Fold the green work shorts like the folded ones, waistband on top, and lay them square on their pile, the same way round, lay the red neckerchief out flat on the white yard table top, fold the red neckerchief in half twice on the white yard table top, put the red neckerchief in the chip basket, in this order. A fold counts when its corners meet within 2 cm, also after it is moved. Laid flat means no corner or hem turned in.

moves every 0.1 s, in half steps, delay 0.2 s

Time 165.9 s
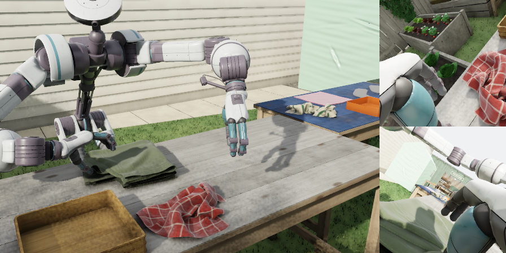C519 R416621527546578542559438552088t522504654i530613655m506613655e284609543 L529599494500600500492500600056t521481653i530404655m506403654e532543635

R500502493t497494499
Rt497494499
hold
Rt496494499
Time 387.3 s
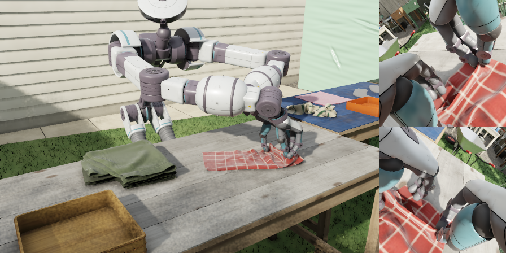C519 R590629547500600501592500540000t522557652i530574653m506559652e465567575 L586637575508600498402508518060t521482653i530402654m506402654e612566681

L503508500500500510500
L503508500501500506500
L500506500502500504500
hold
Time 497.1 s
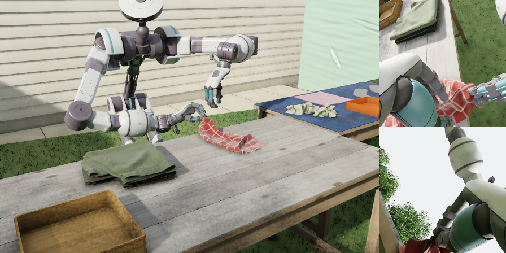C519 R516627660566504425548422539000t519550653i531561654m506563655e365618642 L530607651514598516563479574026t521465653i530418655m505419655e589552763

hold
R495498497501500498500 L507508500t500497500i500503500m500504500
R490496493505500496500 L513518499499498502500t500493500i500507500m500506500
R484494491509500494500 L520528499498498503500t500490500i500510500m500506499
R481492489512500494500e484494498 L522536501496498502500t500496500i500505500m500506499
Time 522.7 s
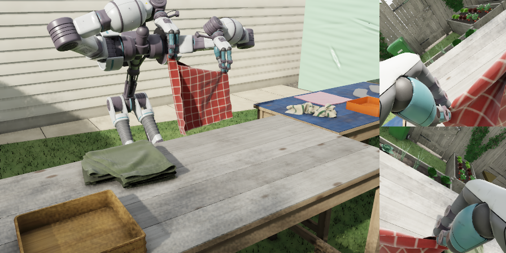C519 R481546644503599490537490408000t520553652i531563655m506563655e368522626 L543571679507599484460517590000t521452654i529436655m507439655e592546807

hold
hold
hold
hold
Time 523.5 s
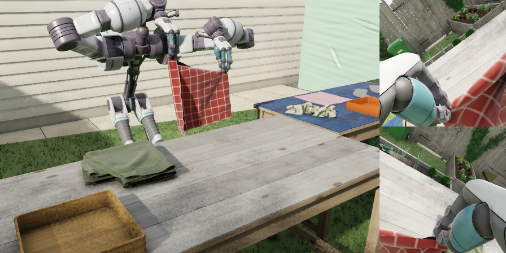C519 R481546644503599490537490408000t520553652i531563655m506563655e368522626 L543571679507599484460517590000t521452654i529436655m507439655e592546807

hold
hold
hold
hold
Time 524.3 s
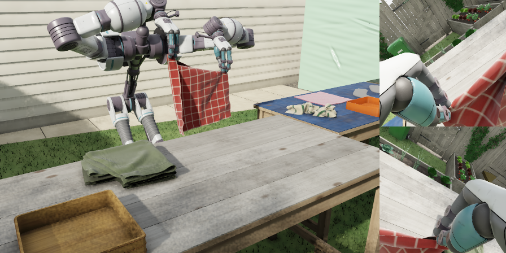C519 R481546644503599490537490408000t520553652i531563655m506563655e368522626 L543571679507599484460517590000t521452654i529436655m507439655e592546807

R494506498500504500500e490488503 L498506496500502500500e496494502
R490514497500506500500e484480506 L494514491
R484522498500510500500e477472508 L492522487500504500500
R481530499501512498500e479472512 L489530485500504500500
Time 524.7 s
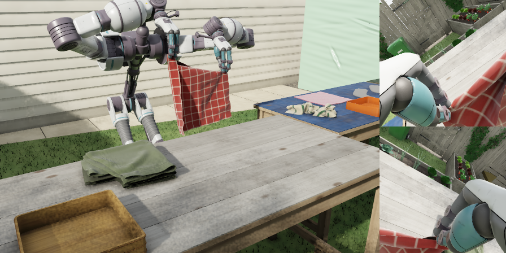C519 R481546643503600490536490407000t520553652i531563655m506563655e367521626 L543571679507599484461517590000t521452654i529436655m507439655e592546807

R484530498500514497500e482470512 L494532484498504499500
R490532500500512500500e494484505 L499534484498504499500
R497534500500510500500e507498500 L503534485498506499500
R502534501500510500500e511506495 L505534486
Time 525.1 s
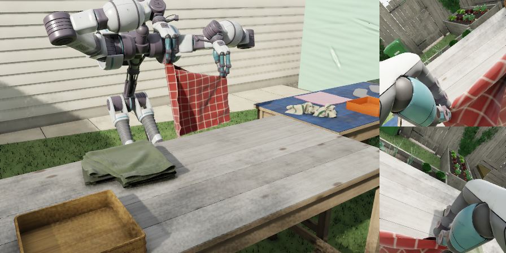C519 R477552643503599490529490405000t520553652i531563655m506563655e363515628 L541577676507599484463517591000t521452654i529436655m507439655e592547805

R504528501500510500500e516496499 L512528484500504500500
R509520501500510500500e519486501 L519520484
R518512498500508500500e523472506 L527512490
R531502495500506500500e531474505 L532504496
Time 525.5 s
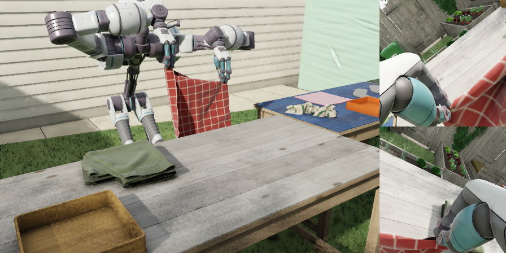C519 R477558643503599490522490403000t520553652i531563655m506563655e365515628 L542583673507598484466518592000t521452654i529436655m507439655e593549804

R537498492e538484502 L534500500499498502500
R539500491500502500500e537494499 L533500499
R535500488500502500500 L531500498500498500500
R535500485 L530500496500498500500
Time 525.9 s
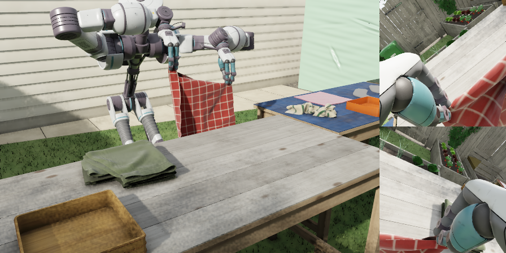C519 R482559642502599490518490402000t520553652i531563655m506563655e370511629 L548584671506598484466518592000t521452654i529436655m507439655e592550806

R533498482498502499500 L529498494
R531500480 L529500491498498499500
R529502476500502500500 L526502487498496499500
R527504475 L525502486
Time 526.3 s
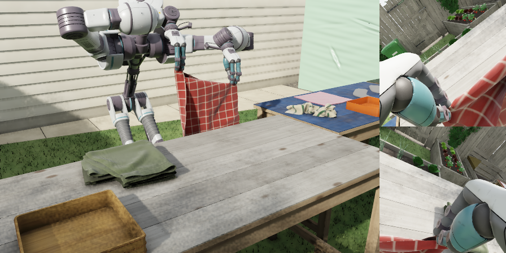C519 R490559640502599490517490402000t520553652i531563655m506563655e377511628 L554585670506598484465517592000t521452654i529436655m507439655e592550808

R527504472 L522504483500498500500
R527504472e516502499 L522504483500498500500
R527504475e513498499 L522504483
R526506477 L520504485500498500500
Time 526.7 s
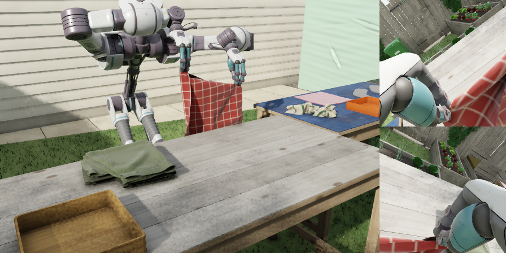C519 R495560635501600490516490402000t520553652i531563655m506563655e381512628 L559585668506598483463518591000t521452654i529436655m507439655e592551808

R523506477 L518506486
R522504479 L515506486500498500500
R517502483 L513504489
R510502490 L509502491
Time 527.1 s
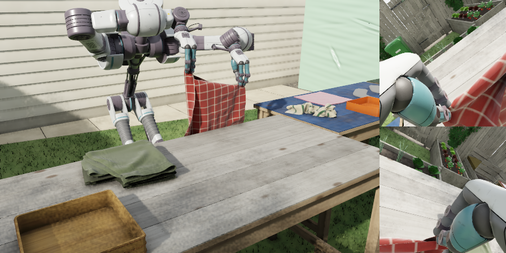C519 R501561630501600490516490402000t520553652i531563655m506563655e385512628 L564586664506598484462517591000t521452654i529436655m507439655e592551806

R503502495 L505500496
R501500498
hold
hold
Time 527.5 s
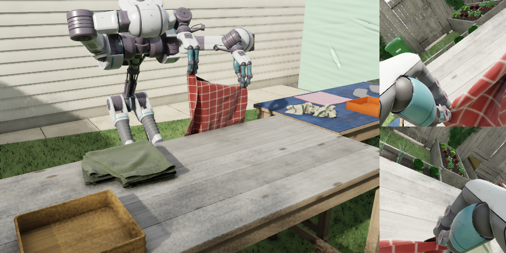C519 R503562627501600490516490402000t520553652i531563655m506563655e386513628 L565587662506598484461517591000t521452654i529436655m507439655e593551804

hold
hold
hold
hold
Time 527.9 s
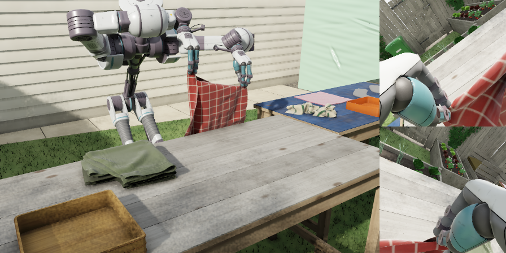C519 R503562627502599490516490402000t520553652i531563655m506563655e387513628 L565587663507598484461518591000t521452654i529436655m507439655e593551804

hold
R506508492 L502506497
R513516482 L505514493
R520528472 L510522490
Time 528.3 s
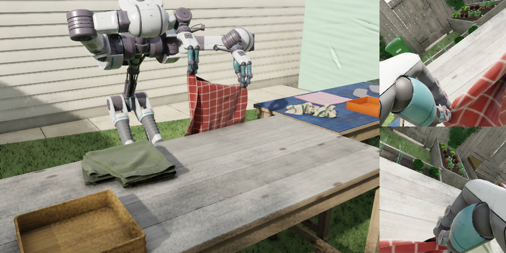C519 R503562627502599490516490402000t520553652i531563655m506563655e387513628 L565587663507598484461518591000t521452654i529436655m507439655e593551804

R525534464498500499500e512514496 L513526485
R526538460 L514530483500502500500
R525538461 L513530482
R524538463 L512530484e499504487
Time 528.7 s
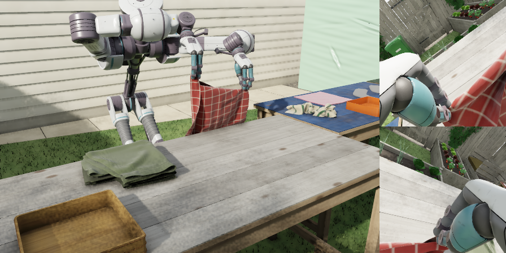C519 R507567621502599490516490402000t520553652i531563655m506563655e389516627 L567591660507598484461517591000t521452654i529436655m507439655e593553803

R524540463 L513528482498502499500
R524540463 L514528483
R524542463 L513532485
R523540465 L513530482
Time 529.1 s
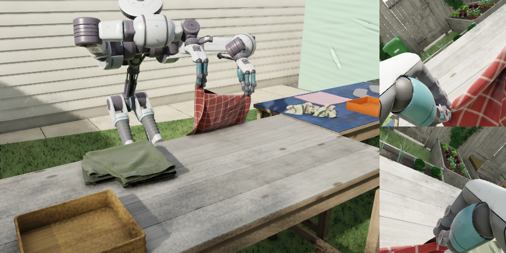C519 R512575614502599490516490402000t520553652i531563655m506563655e392520626 L570597657507598484463518591000t521452654i529436655m507439655e593554801

R523542465e518518498 L513530482500502500500
R523540465 L511530481
R523542465 L513532482
R522542466 L513530482498502499500
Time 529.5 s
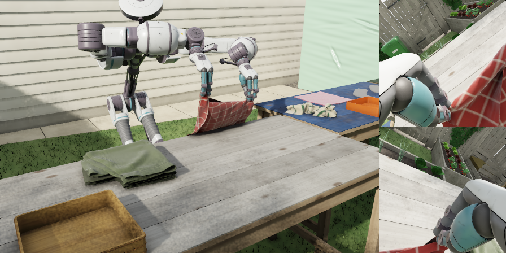C519 R517583606502599490516490402000t520553652i531563655m506563655e396525625 L572603653506598484464517592000t521452654i529436655m507439655e593557799

R520544465 L514530480
R520544465 L514530480e500502483
R519546467e517522500 L512532479500502500500e500504483
R519544467e519518501 L512530479
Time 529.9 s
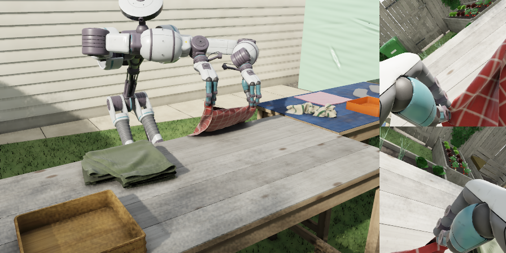C519 R521592599502599490516490402000t520553652i531563655m506563655e400530625 L575609649507598483465518592000t521452654i529436655m507439655e593559796

R520542465 L511530481
R520544468 L514530480
R519546467 L512530479500502500500
R520544465 L513528478
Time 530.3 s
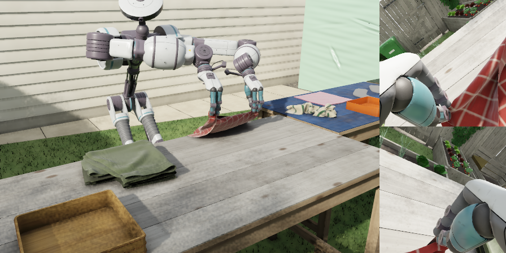C519 R525601592502599490516490402000t520553652i531563655m506563655e404535625 L577615645506598484465518592000t521452654i529436655m507439655e593560792

R519544462 L513528478
R523542465498498499500e527522504 L516526477
R522544466 L516524474500502500500
R520540465 L516522474
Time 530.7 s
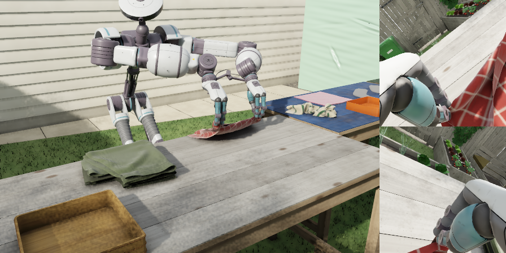C519 R529610585502599490516490402000t520553652i531563655m506563655e408541625 L580621641506599484466517593000t521452654i529436655m507439655e592563789

R520544465 L516522474503500500500
R521540463 L515522472
R521540463 L517520473502500501500
R520538468e533520509 L516520474502500501500
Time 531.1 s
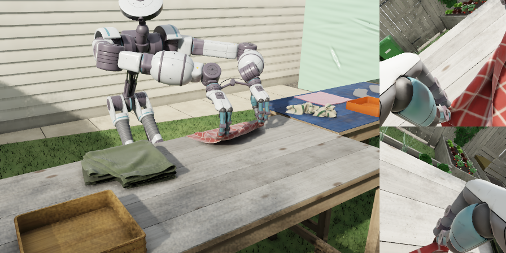C519 R534618578502599490517490402000t520553652i531563655m506563655e414546626 L583626636506599485467516593000t521452654i529436655m507439655e592565784

R518532471 L515514476
R512522479 L511510481
R507516483 L508506486500500500500
R504508491 Le500494490
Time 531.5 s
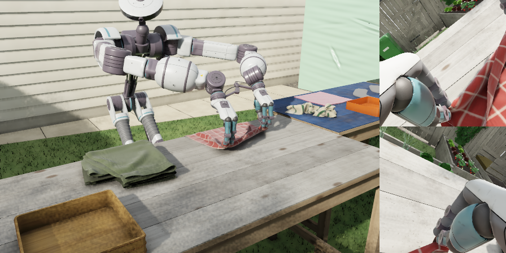C519 R538626572502599490517490402000t520553652i531563655m506563655e420551628 L586629630505599486467515593000t521452654i529436655m507439655e591567778

hold
hold
hold
hold
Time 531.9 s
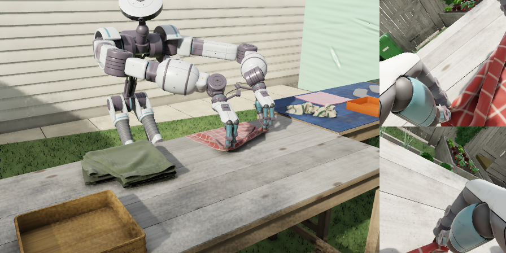C519 R538627570502599489517489402000t520553652i531563655m506563655e422553628 L587630629505599486466514593000t521452654i529436655m507439655e590566776

hold
hold
hold
hold
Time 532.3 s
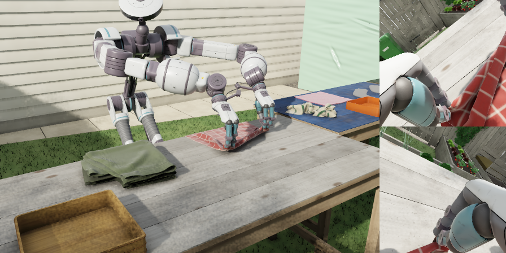C519 R538627570502599489517489402000t520553652i531563655m506563655e421553628 L587630629505599486466514593000t521452654i529436655m507439655e590566776

hold
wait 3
R502504497 L501504498
R502508494 L502506497
R504514491 L502510497
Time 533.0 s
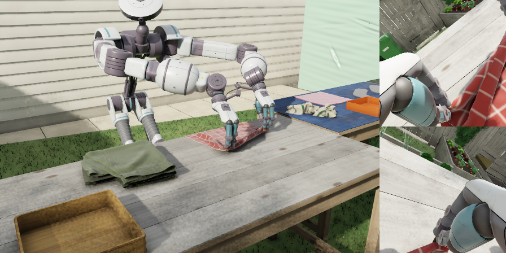C519 R538627570502599489517489402000t520553652i531563655m506563655e421553628 L587630629505599486466515593000t521452654i529436655m507439655e590566776

R505516486 L502512497
R506518487 L502516497503500500500
R506518487500502500500 L503516495
R506518487 L503514495
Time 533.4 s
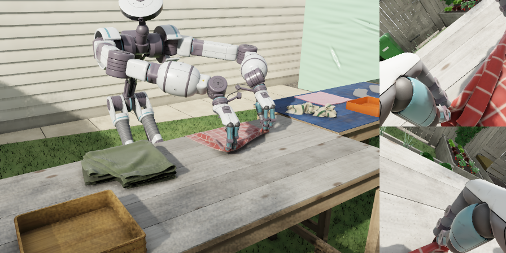C519 R539630568502599490517489402000t520553652i531563655m506563655e423555629 L587632628505599486467515593000t521452654i529436655m507439655e590567775

R504514488 L502512497
R503510492 L501508498
R502506494 L501504498
R502504497 L500502500
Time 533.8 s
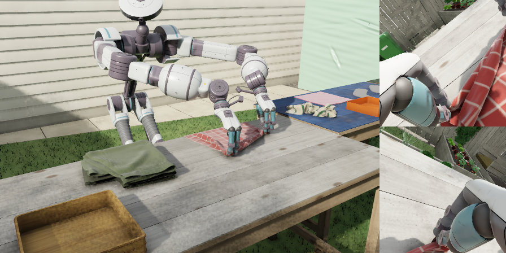C519 R540633566502599490516490402000t520553652i531563655m506563655e426557630 L588635628505599488467513593000t521452654i529436655m507439655e590568774

hold
hold
hold
hold
hold
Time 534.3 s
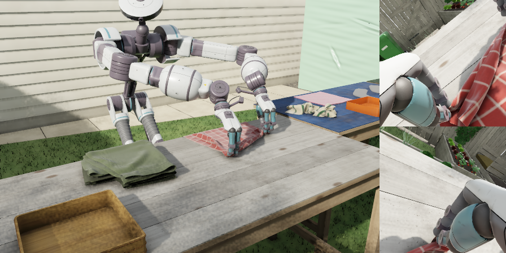C519 R541634565502599489516489402000t520553652i531563655m506563655e426558631 L588635628505599487466514593000t521452654i529436655m507439655e590568774

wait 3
Rt505522490i498484493m501494495 Lt503473489i500516493m499506496
Rt503499499i500504500m500513500 Lt501497497i501494500m498487500
Rt502473502i500531502m500531501 Lt500524500i500473501m499469501
Rt502465502i500537500m500535501 Lt500534501i499467501m500463502
Rt502463501i498533498m500525499 Lt500536501i499473500m501476500
Rt500479499m500513498 Lt500518500i499483499m500485499
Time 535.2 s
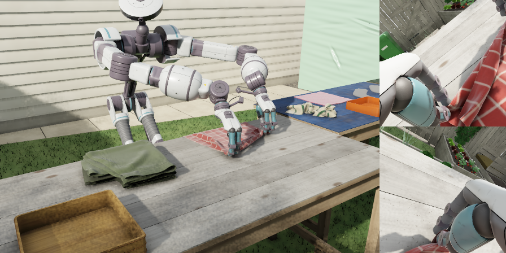C519 R541634565502599489516489402003t521549652i532570656m506575655e426558631 L588635628505599487466514593004t521453652i531429655m505427655e590568774

Rt499491499i498506499 Li500492499
Ri499501500
hold
hold
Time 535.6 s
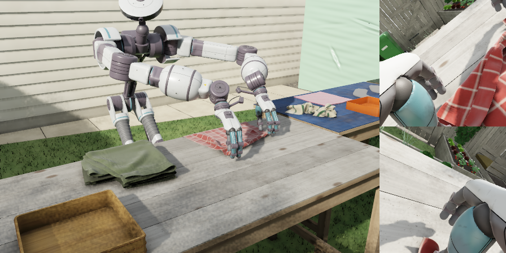C519 R541634565502599489516489402067t522514653i530603654m506602654e426558631 L588635628505599487467514593067t521487654i530399655m506399655e590568774

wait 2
R498490499500498503500 L501490498
R497470498500496503500e495478497 L505472496499502502500
R491448506498492499500e475464487 L505452503497502500500
R483434520497484498500e451454480 L501438516496500499500
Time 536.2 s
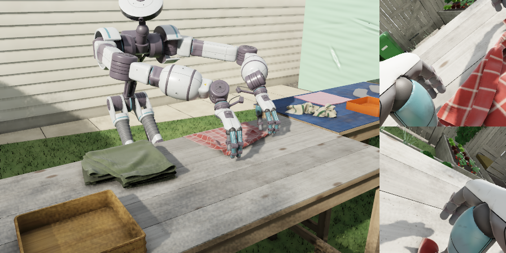C519 R540633565501599490517490402068t521514653i530602654m506602654e426558631 L588634627505599487467514593068t521487654i530398655m506398655e590568774

R472438544494480498500 L492436529494500498500
R460450563492480497500 L488446541494500498500
R452472579492484497500e413470478 L485468553494500498500
R449482582494484498500e419472482 L482482556494500498500
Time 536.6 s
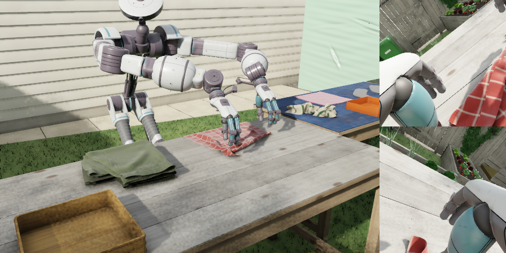C519 R537621570504599486527486405068t521514653i530602654m506602654e418549627 L588622631506599484467517593068t521487654i530398655m506398655e591564778

R447492585494484498500e424482486 L481490558492500497500
R446498587491482496500e420496488 L478496558490500497500
R444506586487482494500e416504490 L476504559486500495500
R444510586489482492500e424508493 L473506559486500495500
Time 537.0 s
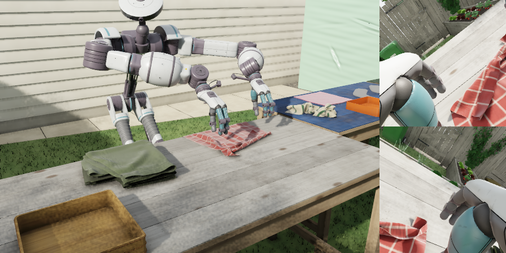C519 R527617587508598480537479410068t521514653i530602654m506602654e401544623 L585618642508597479467523592068t521487654i530398655m506398655e592563791

R444514586490482493500e432510496 L474510560488500496500
R444514586490484493500e435514498 L474510560488502496500
R445514584489484495500e441512500 L473510562488502496500
R444516586487484494500e443520501 L470512562488500496500
